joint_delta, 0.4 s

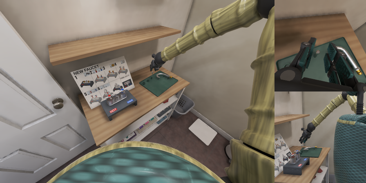R joints 133 16 26 101 -110 -23 -89, 908 -111 145, 66 9 -75, 14 -99 1, 32. Torso joints 586. Base. Head 3 46. Camera 131 4 616, 70 4 -72, 5 -100 0

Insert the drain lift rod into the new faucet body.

R478493501481486499511500
